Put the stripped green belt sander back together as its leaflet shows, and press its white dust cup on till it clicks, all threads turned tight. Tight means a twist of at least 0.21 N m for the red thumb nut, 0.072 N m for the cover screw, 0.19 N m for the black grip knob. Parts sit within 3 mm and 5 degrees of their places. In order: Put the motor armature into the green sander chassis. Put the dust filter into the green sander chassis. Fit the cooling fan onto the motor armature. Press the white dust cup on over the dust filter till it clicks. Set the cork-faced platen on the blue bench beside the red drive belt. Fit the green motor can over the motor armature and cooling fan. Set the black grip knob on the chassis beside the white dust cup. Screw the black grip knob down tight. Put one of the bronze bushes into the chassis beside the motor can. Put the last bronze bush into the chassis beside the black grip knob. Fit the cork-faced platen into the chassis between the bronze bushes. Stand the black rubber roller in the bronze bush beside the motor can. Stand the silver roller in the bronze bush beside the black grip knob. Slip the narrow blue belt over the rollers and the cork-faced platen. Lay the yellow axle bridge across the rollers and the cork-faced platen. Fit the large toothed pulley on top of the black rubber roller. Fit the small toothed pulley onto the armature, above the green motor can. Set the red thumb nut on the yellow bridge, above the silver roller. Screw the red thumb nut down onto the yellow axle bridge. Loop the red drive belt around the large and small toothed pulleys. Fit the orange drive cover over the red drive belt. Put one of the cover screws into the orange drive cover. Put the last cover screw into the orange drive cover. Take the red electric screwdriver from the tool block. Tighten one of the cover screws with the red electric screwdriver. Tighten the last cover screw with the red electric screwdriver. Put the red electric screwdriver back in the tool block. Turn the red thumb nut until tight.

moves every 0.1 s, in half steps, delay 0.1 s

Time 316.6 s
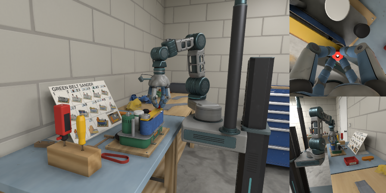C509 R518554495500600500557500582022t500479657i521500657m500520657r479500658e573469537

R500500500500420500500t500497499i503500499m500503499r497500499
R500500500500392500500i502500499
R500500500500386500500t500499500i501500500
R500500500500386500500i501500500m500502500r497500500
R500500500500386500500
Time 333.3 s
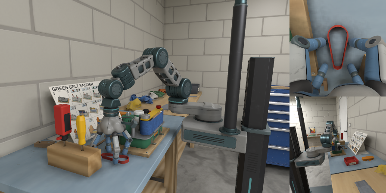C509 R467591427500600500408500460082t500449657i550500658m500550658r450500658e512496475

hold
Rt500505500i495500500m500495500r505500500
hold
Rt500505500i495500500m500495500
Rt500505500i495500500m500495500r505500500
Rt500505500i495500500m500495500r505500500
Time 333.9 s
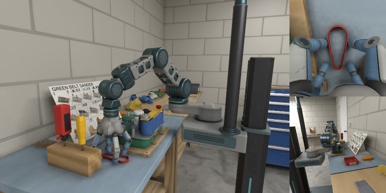C509 R467591427499600500408499460070t500456658i546500658m500545658r454500658e512496475

R500504502500500498500t500505500i495500500m500494500r505500500
Rt500505500i494500500m500494500r506500500
Rt500505500i494500500m500495500
R502504500t500499500i500500499m500494500r506500500
Rt500499500m500494500r506500500
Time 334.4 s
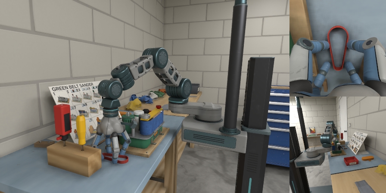C509 R467591427500600500408500460059t500460658i543500658m500538658r459500658e511496475

Rm500494500
Rm500495500r506500500
Rm500494500r506500500
Ri501500501m500494500r506500500
Rm500494500r506500500
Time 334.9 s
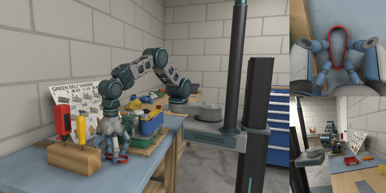C509 R467591427499600500408499461055t500459658i544500657m500532658r466500658e511496475

Rm500498499r501500499
Rt500505498i493500498m500492497r507500497
Rt500510497i486500496m500486494r513500494
Rt500512496i482500494m500482492r518500493
Ri485500496m500482493
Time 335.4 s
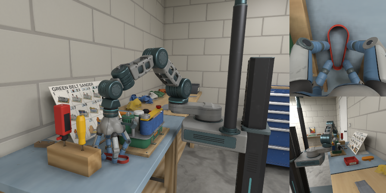C509 R467591427500600500408500460049t500462656i540500656m500530657r469500656e511496475

Rt500509498m500484494
Ri488500497r515500494
Rt500508498
R502498500
R502478500
R500452500
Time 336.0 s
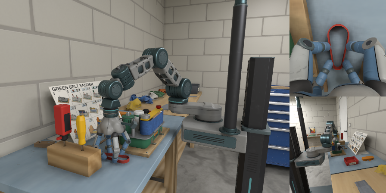C509 R467590427500600500408500460047t500464656i538500656m500530657r469500656e512495476

R501418502e516474520
R506392508e522466528
R517380525i489501497m499483494r515501495
R529382540i489501497m498483494r515501495
R544394558i489501497m498483493r515501494
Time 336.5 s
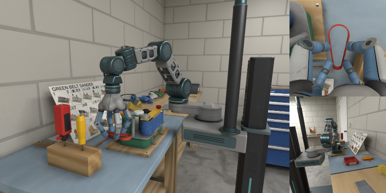C509 R472560433500600500408500460048t500464656i538500656m500530657r470500657e519485484

R555410573i490501497m498483493r515501494
R561434580i490501497m498483493r515501494
R561456580i490502497m498483493r515502494
R551478570i490502497m498483493r515502494
R540496555i490502497m497483493r515502494
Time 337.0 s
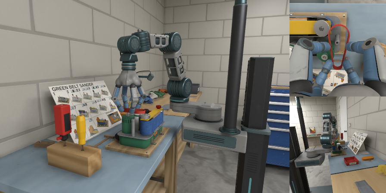C509 R485547451499600499408499460048t500464656i538500656m500530657r470500657e534474504

R527512533i491502497m497483493r515502494
R514520518i491502498m497483493r515502494
R504516507i490502498m497483493r515502494
Ri490502497m497483493r515502494
Ri490502497m497483493r515502494
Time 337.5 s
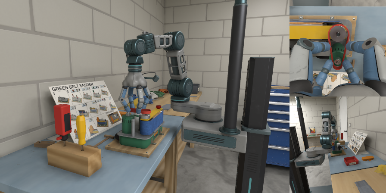C509 R489551456500600500408500460048t500463656i539500657m500530657r470500657e537472508

Ri489502497m497483493r515502494
R500502500i489502497m497483493r515502494
R500504500500498500500i489502497m497483493r515502494
R498508501500496502500t500508498i489502497m497483493r515502494
R498510501i489502497m497483493r515502494
R500510502500498500500i489502497m497483493r516502494
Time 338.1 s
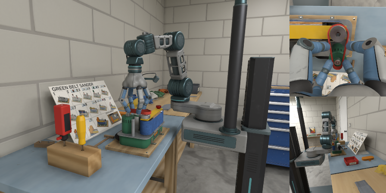C509 R488552456500600500409500459048t500463657i539500657m500530657r470500657e537473508

R502510500i489502497m497483493r516502494
R500510500i489502497m497483493r516502494
R500510500i489502497m496483493r516502494
R500510500i489503497m496483493r516502494
R500510500i489503497m496483493r516502494
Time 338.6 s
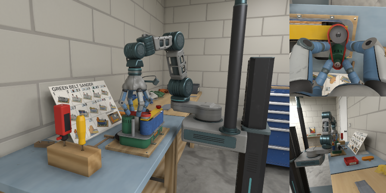C509 R489554456500600500409500458048t500463657i539500657m500530657r470500657e536473508

R500510500i490503497m496483493r516502494
Ri490503497m496483493r516502494
Ri490503497m496483493r516503494
Ri490503497m496483493r516503494
Ri490503497m496483493r516503494
Rt500506499i492502498m497487495r512502496
Rt500502500i497501500m499496499r504501499
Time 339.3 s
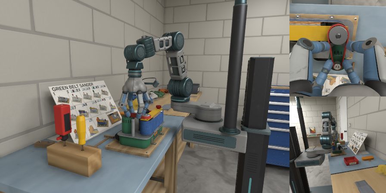C509 R489556456500600500409500458048t500462657i540500657m500530657r470500657e536473507

Rt500499500i501500500m500501500r499500500
Rt500497500i503500500m500503500r497500500
Rt500495500i505500500m500505500r495500500
Rt500494500i506500500m500513500r488500500
Rt500494500i506500500m500515500r487500500
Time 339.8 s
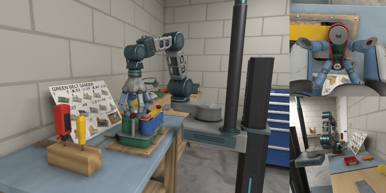C509 R489556456500600500409500458057t500458657i544500657m500534657r465500657e536473507

Rt500499500i501500500m500514500r492500500
R500496502i497500500
R501480502m500499500r501500500
R501462506t500493500i506500500m500505500r492500500
R501458521t500483500i517500500m500514500r483500500
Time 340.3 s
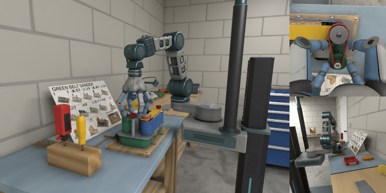C509 R489553456500600500409500458073t500456657i544500657m500547657r456500657e537472508

R501464539m500514500
R501480572
R501492599
R501500617
R499504623
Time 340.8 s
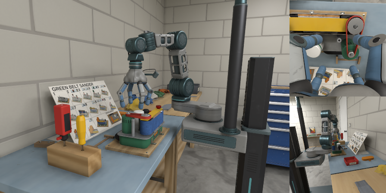C509 R489547473500600500409499458103t500439657i561500657m500561657r439500657e545470521

R494504626
R490504627
R486504626500502498500
R482504625
R478504624502502500500
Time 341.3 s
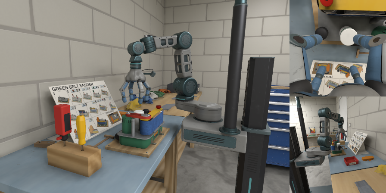C509 R486548510500600499409500459103t500439657i561500657m500561657r439500657e553469533

R475504623
R471504623
R469506622e480514530
R465506621502502500500
R461504620
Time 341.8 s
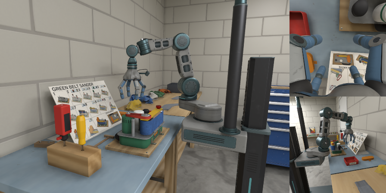C509 R480550540501600499409500459103t500439657i561500657m500561657r439500657e549472541

R455506619
R454510616
R455526609
R456544598
R454560588
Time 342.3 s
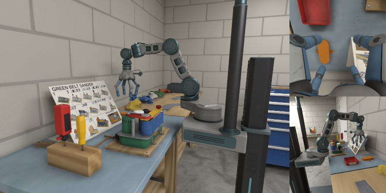C509 R469554570501600499409500460103t500439657i561500657m500561657r439500657e535479552

R457570578501502502500
R465568561
R473558545
R479544528
R487532513
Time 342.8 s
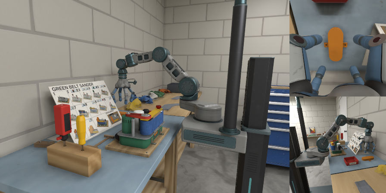C509 R460570588501600499408500460103t500439657i561500657m500561657r439500657e524490560

R493516504
hold
hold
R500500498
R500504498
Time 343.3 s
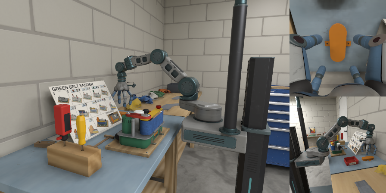C509 R459573589500600500408500460103t500439657i561500657m500561657r439500657e523490560

R500528500
R500554500
R500568500
R500566498
R500552498
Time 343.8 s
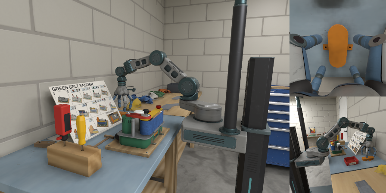C509 R459584589500600500408500460103t500439657i561500657m500561657r439500657e521494562

R500534500e496518507
R500516500
hold
hold
Rt500505500i495500500m500495500r505500500
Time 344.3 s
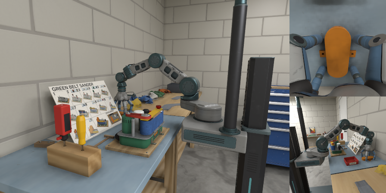C509 R459590589500600500408500460103t500439657i561500657m500561657r439500657e520497562

hold
Rt500505500i495500500m500495500r505500500
Rt500505500i495500500m500495500r505500500
Rt500505500i495500500m500495500r505500500
Rt500505500i495500500m500495500r505500500
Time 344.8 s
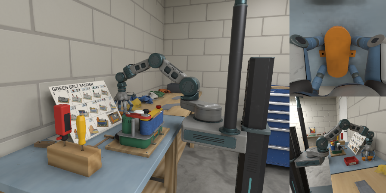C509 R459590589500600500408500460089t500446657i555500657m500554657r446500657e520497562

Rt500505500i495500500m500495500r505500500
Rt500505500i495500500m500495500r505500500
Rt500501500i499500500m500499500r501500500
Rt500504499i493500499m500493499r506500499
Rt500507499i488500498m500487498r512500498
Rt500509498i485500497m500485497r515500497
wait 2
R500478500
R500452500
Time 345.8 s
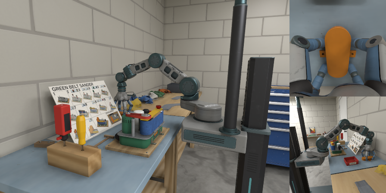C509 R459590589500600500408500460080t500451657i550500657m500550657r450500657e520496562

R500424498
R504410491
R515414473
R529426449
R541432425
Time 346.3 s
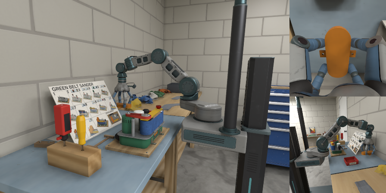C509 R461570585499600500408499460080t500451657i550500657m500550657r450500657e528486557

R547434406
R550446393
R550460385
R549474380
R548482378
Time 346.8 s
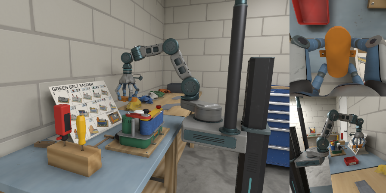C509 R473556558499600501408499460080t500451657i550500657m500550657r450500657e545474544

R544486377
R540488374
R535488373
R533488372
R529488371
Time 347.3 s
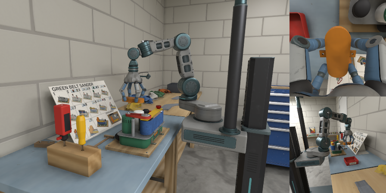C509 R484552526499600501408499461080t500451657i550500657m500550657r450500657e554470536

R525488368
R522486367
R517486368
R513488369
R510488371
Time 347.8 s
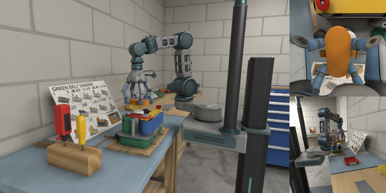C509 R490548488499600500408499461080t500451657i550500657m500550657r450500657e550469527

R506488372
R502488379
R500496397e460514443
R499504418
R500512449
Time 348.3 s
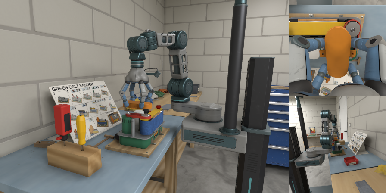C509 R491547461500600501408500461080t500451657i550500657m500550657r450500657e539472511

R499518469
R499514487
R500504498500500500500
hold
hold
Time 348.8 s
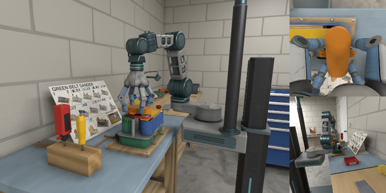C509 R491549455500600500408500460080t500451657i550500657m500550657r450500657e538472508

hold
R500504500
R500510500498500500500
R500512500
R500510502
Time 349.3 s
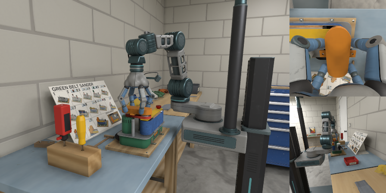C509 R491551455500600500408500461080t500451657i550500657m500550657r450500657e537473508

R500510500
R500510500
R500510500
R500510500
R500512500
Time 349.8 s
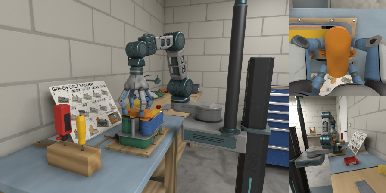C509 R491553455500600499408500460080t500451656i550500657m500550657r450500657e537473508

R500500500
hold
R500498500
hold
hold
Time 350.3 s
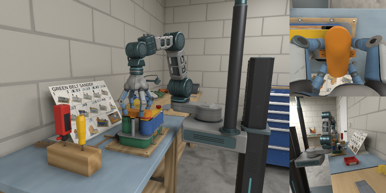C509 R491553455500600499408500460080t500451657i550500657m500549657r450500657e537473508

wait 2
R500502500i487499498r513499497
R500506500i487499498r513499497
R500508502i487499498r513499498
R500508502i487499498r513499498
R502506500i487499498r513499498
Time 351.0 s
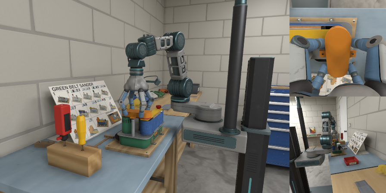C509 R490554455500600499408500460080t500451657i550500657m500549657r450500657e537473508

Ri487499498r513499498
R500500500i487499498r513499498
Ri487499498r513499498
Rt500507499i489499498m500489498r511499498
Rt500503500i495499500m500495500r505499500
Rt500499500i501500500m500501500r499500500
Rt500497500i503500500m500503500r497500500
Rt500496500i504500500m500504500r496500500
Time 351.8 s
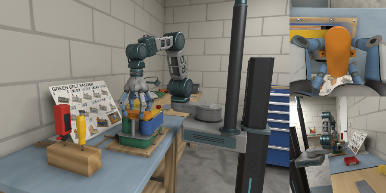C509 R490555455500600499408500460083t500449657i552500657m500551657r448500657e537473508

hold
hold
hold
Rm500501500
R500484500
R500462502502502500500t500499500
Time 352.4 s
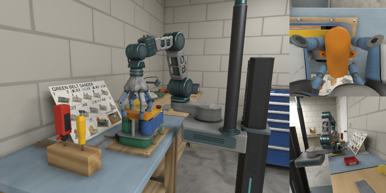C509 R490553455500600500408500461089t500446657i555500657m500554657r446500657e537473508

R500450510502506500500
R499448520500512500500
R500458541500524500500
R499468564500538500500
R499478580500548498500
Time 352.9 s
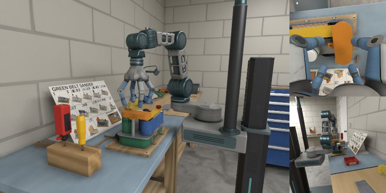C509 R490542463499600500403499477090t500445657i555500657m500554657r446500657e541471515

R497482588500554498500
R497482590500554500500
R499482590502554500500
R499482590502554499500
R497482590500554498500
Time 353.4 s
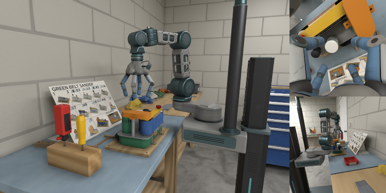C509 R490537489500600500405500531090t500445657i555500657m500554657r446500657e550469527

R497484588500554500500
R498484586502552500500
R499488574502544500500
R498494559500536500500
R500504543500526500500
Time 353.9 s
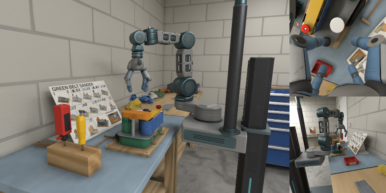C509 R490534507500600500424500565090t500445657i555500657m500554657r446500657e557469533

R499510529500518500500
R499510512
R499504504
hold
hold
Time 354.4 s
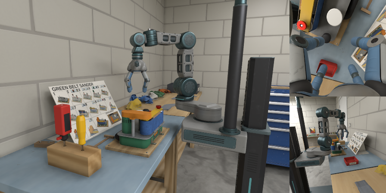C509 R489536511500600500429500570090t500445657i555500657m500554657r446500657e558469534

B500500499
B499500495
B498500488
B498500481
B497500474
B495500468
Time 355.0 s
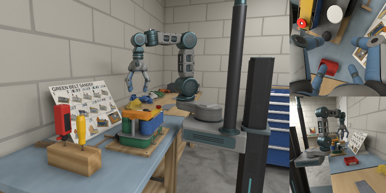C509 R491536515500600500432500573090t500445657i555500657m500554657r446500657e561469536

R502500500 B494500462
R502500500500502500500 B494500457
R500500502 B494500451
B493500445
B491501440
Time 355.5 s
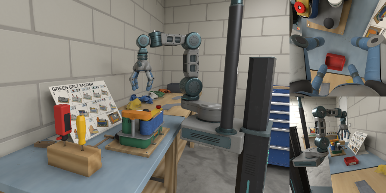C509 R498536531500600500445500584090t500445657i555500657m500554657r446500657e571469540

B490501436
B490501432
B490501429
R501500502 B490501425
B490501422
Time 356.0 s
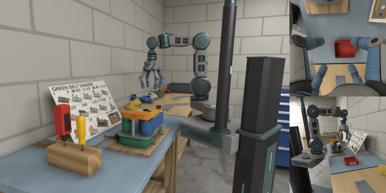C509 R515536553500600500469500595090t500445657i555500657m500554657r446500657e589469543

B489501420
B488501418
B488501417
B488501417
B488501417
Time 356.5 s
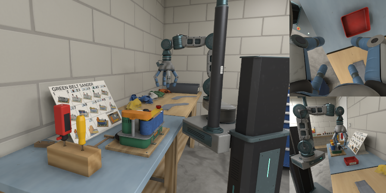C509 R545536575500600500503500600090t500445657i555500657m500554657r446500657e609469541

B489501417
B489501417
B489501419
B489501422
B489501425
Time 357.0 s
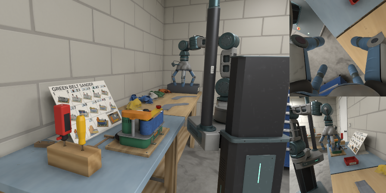C509 R574536584499600500531500595090t500445657i555500657m500554657r446500657e628469532

B490501427
B490501431
B491501435
R498500500 B492501440
B492501444
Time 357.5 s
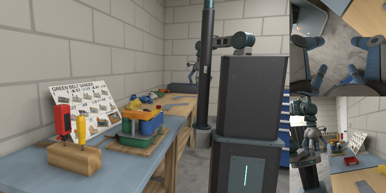C509 R605536584499600500557500582090t500445657i555500657m500554657r446500657e640469521

B493501449
B494501455
B495501461
R498500500 B495501467
B496501474
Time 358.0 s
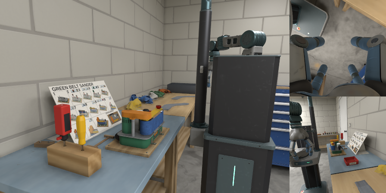C509 R621536581500600500569500573090t500445657i555500657m500554657r446500657e647469513

B498501480
B499501487
R500500502 B499501493
B497501500
B490501508
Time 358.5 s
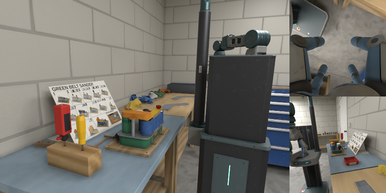C509 R627536579500600500572500569090t500445657i555500657m500554657r446500657e648469510

B480500518
B470500531
R495498497500498498500 B462499541
B454498548
B447497554
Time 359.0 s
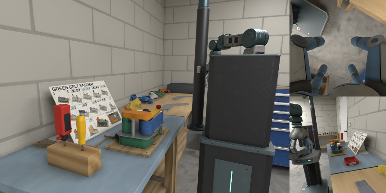C509 R611536567500600500566500575090t500445657i555500657m500554657r446500657e636469498

B441496557
B436496560
B433495561
B432495562
R500500500 B433495560
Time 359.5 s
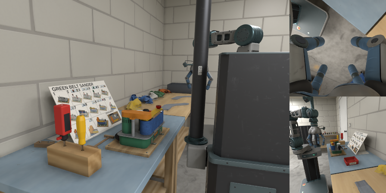C509 R576536534500600500549500587090t500445657i555500657m500554657r446500657e614469471

B435495556
B438496553
B442496547
B448497542
B456497535
